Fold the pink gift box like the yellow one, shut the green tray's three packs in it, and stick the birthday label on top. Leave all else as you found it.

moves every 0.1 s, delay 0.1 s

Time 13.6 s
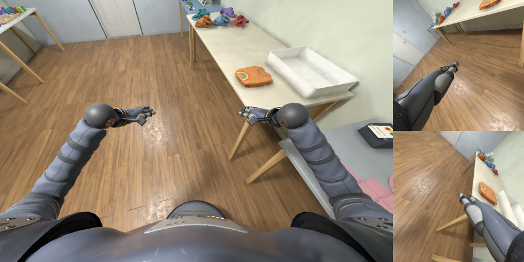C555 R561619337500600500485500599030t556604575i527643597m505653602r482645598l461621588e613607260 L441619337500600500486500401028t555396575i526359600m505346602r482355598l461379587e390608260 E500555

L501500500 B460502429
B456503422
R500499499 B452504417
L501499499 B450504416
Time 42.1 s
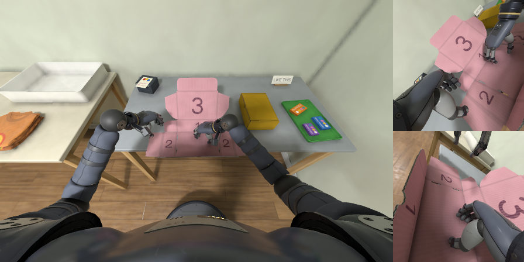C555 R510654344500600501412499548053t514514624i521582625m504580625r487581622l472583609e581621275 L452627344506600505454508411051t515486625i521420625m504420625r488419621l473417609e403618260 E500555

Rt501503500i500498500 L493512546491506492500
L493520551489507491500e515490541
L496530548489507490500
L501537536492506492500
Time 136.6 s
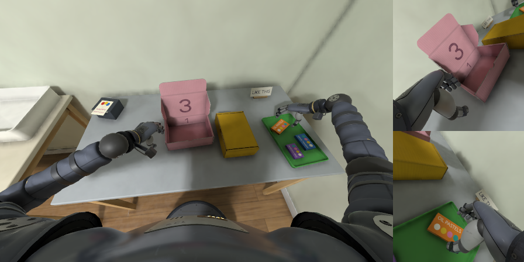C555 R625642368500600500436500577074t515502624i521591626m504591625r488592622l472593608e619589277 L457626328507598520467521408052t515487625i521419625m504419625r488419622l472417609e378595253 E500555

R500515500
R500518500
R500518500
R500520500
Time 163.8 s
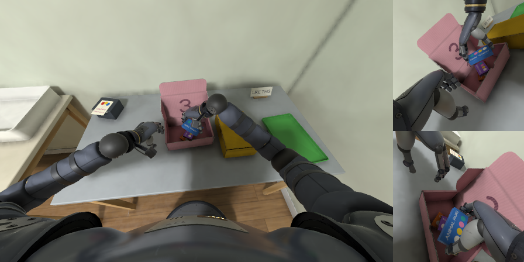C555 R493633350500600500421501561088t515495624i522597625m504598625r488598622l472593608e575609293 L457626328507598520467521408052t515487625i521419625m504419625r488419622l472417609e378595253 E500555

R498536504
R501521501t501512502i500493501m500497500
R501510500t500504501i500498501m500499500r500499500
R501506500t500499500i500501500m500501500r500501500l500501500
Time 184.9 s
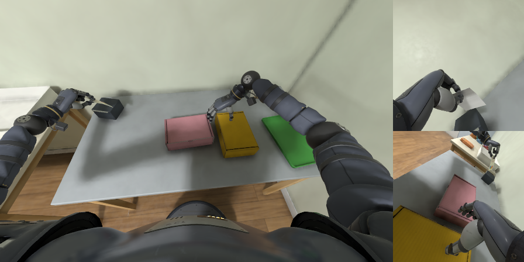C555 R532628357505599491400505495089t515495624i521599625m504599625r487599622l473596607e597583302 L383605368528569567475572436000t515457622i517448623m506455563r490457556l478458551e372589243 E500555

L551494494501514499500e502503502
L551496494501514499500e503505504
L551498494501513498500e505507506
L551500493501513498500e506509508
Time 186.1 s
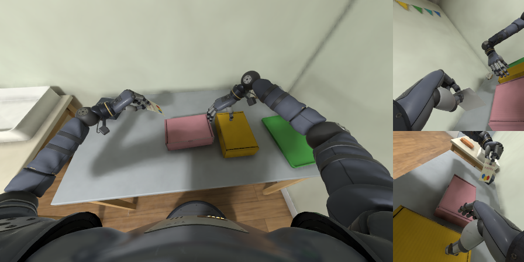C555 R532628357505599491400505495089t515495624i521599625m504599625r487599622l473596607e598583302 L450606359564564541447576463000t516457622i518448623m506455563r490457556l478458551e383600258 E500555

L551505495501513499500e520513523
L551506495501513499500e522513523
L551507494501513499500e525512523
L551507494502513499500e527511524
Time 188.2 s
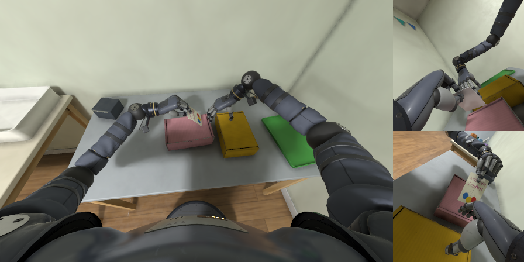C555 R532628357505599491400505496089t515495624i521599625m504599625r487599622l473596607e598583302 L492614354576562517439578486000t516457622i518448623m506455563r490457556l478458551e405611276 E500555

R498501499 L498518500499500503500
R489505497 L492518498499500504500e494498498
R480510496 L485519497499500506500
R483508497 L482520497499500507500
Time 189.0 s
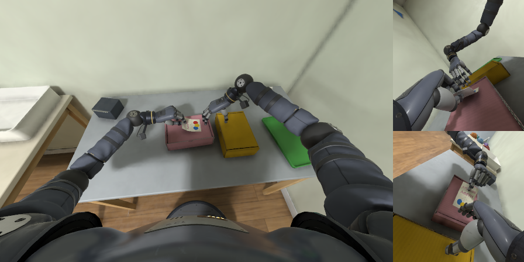C555 R526631356505599491400505496089t515495624i521599625m504599625r487599622l473596607e595584303 L484631353567573515429568484000t516457622i518448623m506455563r490457556l478458551e401610274 E500555

L498504500500500501500
hold
hold
R479506495
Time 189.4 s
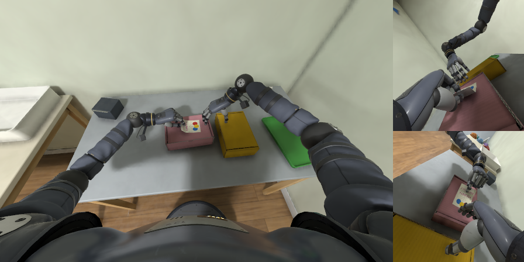C555 R526631356505599491400505495089t515495624i521599625m504599625r487599622l473596607e595584303 L483633353565574515428567484000t516457622i518448623m506455563r490457556l478458551e401610274 E500555

R460512490 Lt505485493i502516492
R467515492 Lt502495498i501506498
R488513497 Lt499501500i499499500
R500509499 Lt499502500i498498500
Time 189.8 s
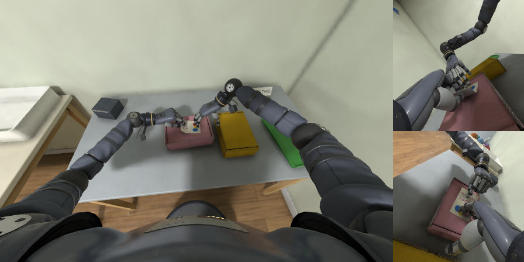C555 R515635354505599491400505495088t515495624i521599625m504597625r487599622l473596607e589588304 L483633353565574515428567484000t517458622i519447624m506455563r490457556l478458551e401610274 E500555

Lt499503500i499497500
Lt500504500i499496500
R501506500 Lt500514502i498489501m500500502r500502504l501502502
L500500500t499518502i498489501m500501507r500501504l501502505
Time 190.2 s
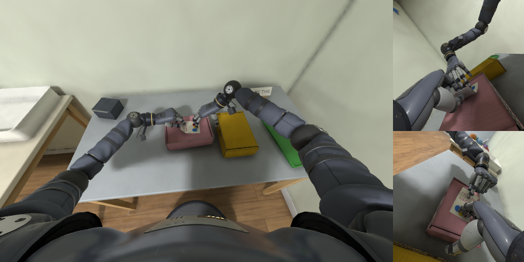C555 R514636354503600491400503496088t515495624i521599625m504598624r487599622l473596607e589588304 L483633353565574515427567484000t516461622i517444624m506455563r490457556l478458551e401610274 E500555

Rm500502501 Lt499518502i498490501m500501505r500502507l500501504
Lt500513501l500501503
R502506500499500497500m500502502 Lt501509501m500501504r500500504
Lr500500502l500500502
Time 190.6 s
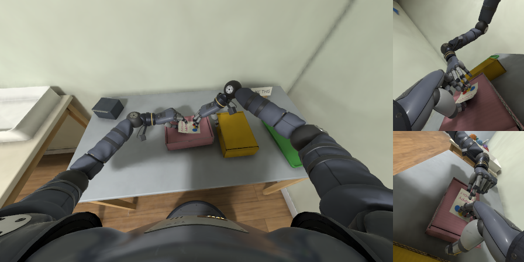C555 R514636354503600491400503496089t515495624i521599625m504598624r487599622l473596607e589588304 L483633353565574515428567484018t514477624i515432625m506456569r490459563l478461556e401610274 E500555

R501506499 L498501501r500500502l501500502
Rm499502502 L494502500t502505501m500500502
L488502499t502504501m500499502r500500502l500500502
L479500497499500501500l500500502
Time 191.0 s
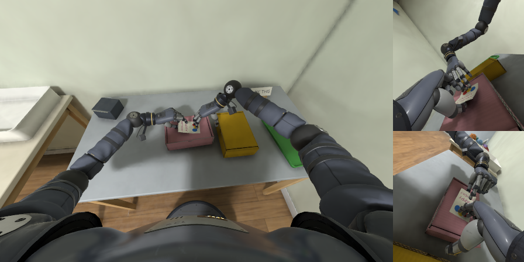C555 R514635354503600492400503496090t515495624i521599625m504600625r487599622l473596607e588588304 L482633352565574515428567484018t515477624i515432625m507458572r490459565l479461558e400610273 E500555

Rm499498501 L472498496499500502500t501505500
Rm499497501 L467497495499500503500t500503500e480488491
Rm499497501 L466498494t499500500r500501500e480487489
Rm499497501 L470504489499499502500t499496500
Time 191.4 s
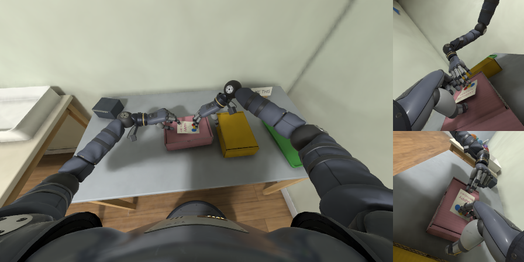C555 R514636354503600492400503495090t515495624i521599625m504601625r487599622l473596607e589588304 L470632350563576514426565483022t516481625i515432625m507457574r490459566l478461560e393605269 E500555

Rm499496501 L475511484499498502500t499495500
L477514481499498503500t500496500
R501507499m499495501 L477517482499498503500
R498507494m499494501 L485523489t501509502
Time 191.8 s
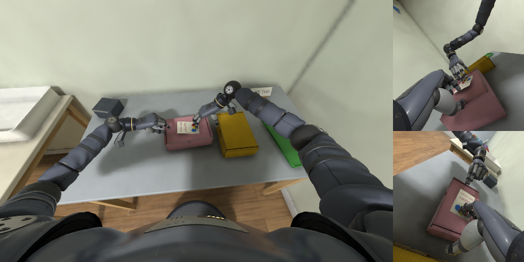C555 R514636354503600492400503495090t515495624i521599625m504602625r487599622l473596607e589588304 L459636343560579515424562481011t515471624i515432625m507457574r490460566l478461560e386604260 E500555

R493507488 L496522497t500503500
R485507487m501496501 L501514501t500501500
R477507488m502499501e488501505 Li500502500
R470507491m502503501e482500508 L500505500
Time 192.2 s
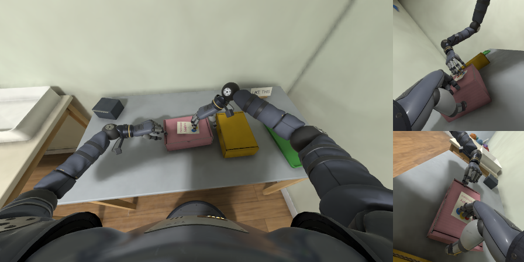C555 R509636350504600492400503496085t515495624i521599625m502591625r487599622l473596607e587589305 L456642341560578516424562480018t515476624i515428625m507457574r490460566l479461560e387606259 E500555

R468506494m502508501 Li501504500
R470506497m502512501 Li501505500
R473507501m501515501
R481506509m501517501 Li501506500
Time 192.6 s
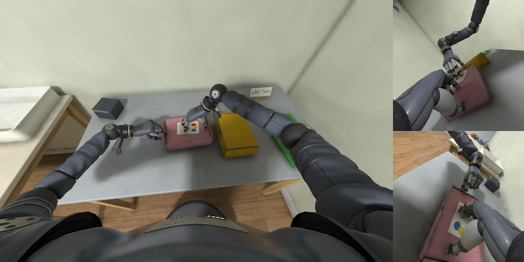C555 R496636348504600491400504496084t515495624i521599625m505589625r487599622l473596607e578589308 L456642341560578516424562480018t515476624i515428626m507457574r490460566l479461560e387606259 E500555

R491506516m500518500 Li501507500
R504506519m499522500 Li501507499
R518507517m498517499 Li501507499
R530507513 Li501508499
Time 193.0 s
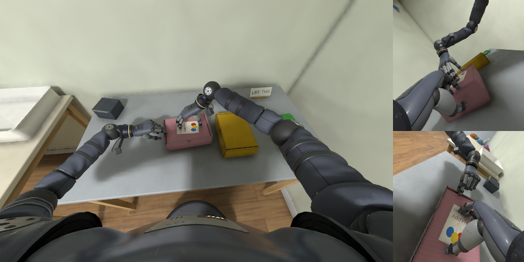C555 R495636354504600491400504495092t515495624i521599625m508604624r487599622l473596607e575588310 L457641341560578516424562480018t515476624i515428626m507457574r490460566l479461560e388606259 E500555

R536506509m497501501
R537505506m496495502r500498500 Li502509498
R535505505m497492503 Li502509498
R529505503m497487503r500497500 Li502510498
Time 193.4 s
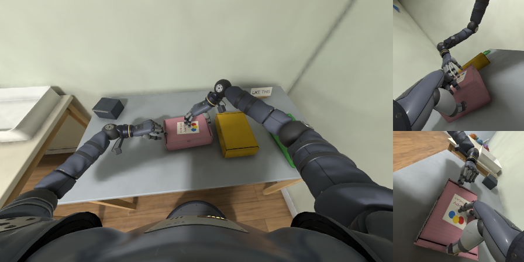C555 R508636357504600491400503495096t515495624i521599625m505615623r487600621l473596606e583588307 L457641341560578516424562480018t515476624i515429626m507457574r490460566l479461560e387606259 E500555

R523503500m498484503 L500503500i501510498
R516493499m499480503e513492499 L499494499i501510498
R512482498m500481503 L498483498t500504500i501505498
R517469496m501490501r500501500 L494468495t500507500i501498499e483482496
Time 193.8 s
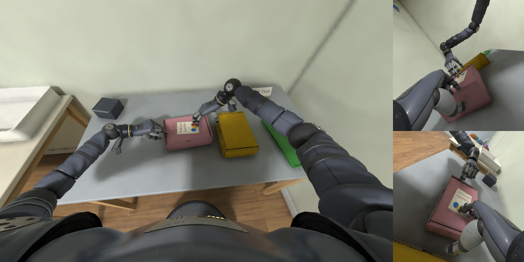C555 R516634356505599491400504496089t515495624i521599625m502600626r487598621l473596606e589585305 L456639341560579515424562480015t515476624i516435625m507457574r490460566l479461560e386604258 E500555

R526462493m501500499 L490459489i499490501e478475491
R538468490m501504499 L485460481i499489502
R543478489 L481466477t500502500
R539489490 L481476479
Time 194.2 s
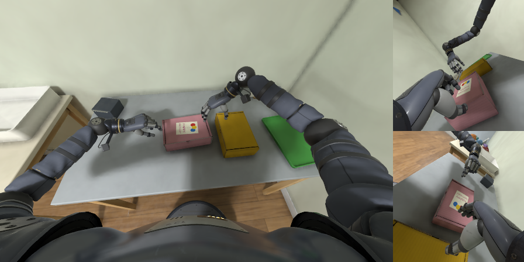C555 R529620353506599491400505496088t515495624i521599625m504597625r487599621l473596606e601580301 L451624335559579516424561480026t515482624i515426625m507457574r490460566l479461560e376593251 E500555

R530494492 L485485483
R516498496 L491493490
hold
R500501500
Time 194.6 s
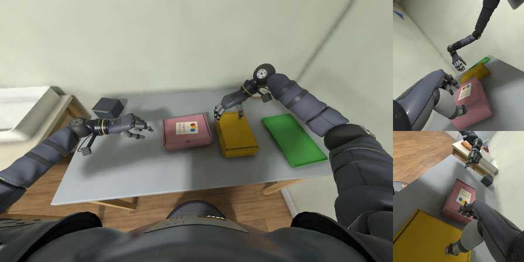C555 R539618351506599491400505496089t515495624i521599625m504598625r487599621l473596606e607579298 L446618329559579516424561480028t515483624i515424626m507457574r490460566l479461560e372588246 E500555

hold
hold
R500500500
hold
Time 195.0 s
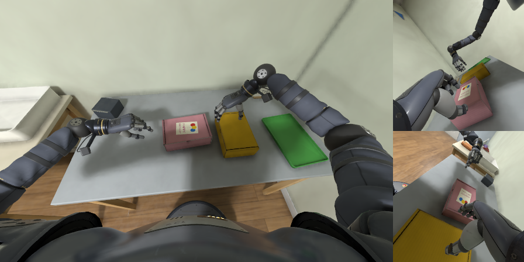C555 R539618351506599491400505496089t515495624i521599625m504598625r487599621l473596606e607579297 L446618329560579515424561480028t515483625i515424626m507457574r490460566l479461560e372588246 E500555

hold
hold
hold
hold
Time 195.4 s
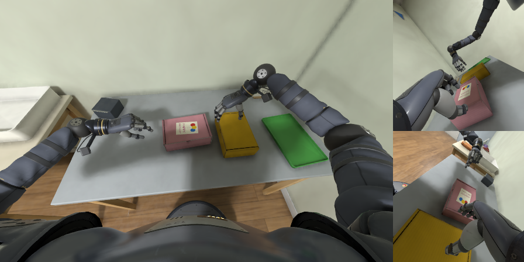C555 R539618351506599491400505496089t515495624i521599625m504598625r487599621l473596606e607579297 L446618329560579515424561480028t515483624i515424626m507457574r490460566l479461560e372588246 E500555

hold
hold
hold
hold
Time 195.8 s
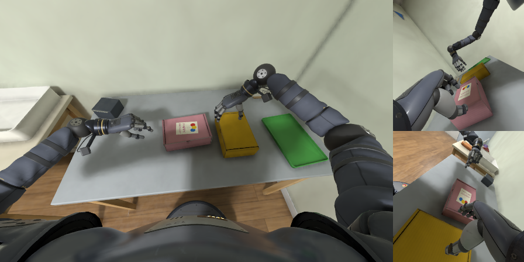C555 R539618351506599491400505496089t515495624i521599625m504598625r487599621l473596606e607579297 L446618329560579515424561480028t515483625i515424626m507457574r490460566l479461560e372588246 E500555

done
